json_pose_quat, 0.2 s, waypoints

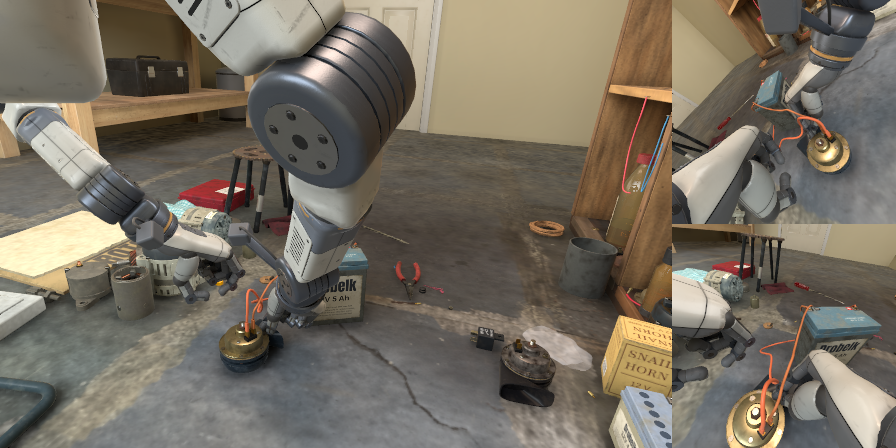R 273 50 42, -37 29 -88, 71 70 -6, 0, tips 10 50 121, 22 44 123, 6 44 69, -10 41 61, -22 40 56. L 200 102 84, 6 1 -100, -98 -17 -6, 5, tips 17 -33 106, 18 -62 108, 7 -44 74, -10 -40 66, -22 -39 59. Camera 116 -474 441, 43 83 -37, 89 -44 4
{"right": {"position": [0.273, 0.050, 0.042], "rotation": [0.233, -0.381, -0.892, -0.065], "gripper": 0.000, "thumb": [0.010, 0.050, 0.121], "index": [0.022, 0.044, 0.123], "middle": [0.006, 0.044, 0.069], "ring": [-0.010, 0.041, 0.061], "little": [-0.022, 0.040, 0.056]}, "left": {"position": [0.200, 0.102, 0.084], "rotation": [0.022, -0.764, 0.645, -0.020], "gripper": 0.005, "thumb": [0.017, -0.033, 0.106], "index": [0.018, -0.062, 0.108], "middle": [0.007, -0.044, 0.074], "ring": [-0.010, -0.040, 0.066], "little": [-0.022, -0.039, 0.059]}}

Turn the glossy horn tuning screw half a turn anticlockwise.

{"right": {"position": [0.273, 0.050, 0.041], "rotation": [0.234, -0.383, -0.891, -0.065], "thumb": [0.011, 0.052, 0.120], "little": [-0.021, 0.040, 0.056]}, "left": {"position": [0.201, 0.100, 0.083], "gripper": 0.006, "index": [0.017, -0.062, 0.108], "middle": [0.007, -0.044, 0.073], "little": [-0.021, -0.039, 0.058]}}
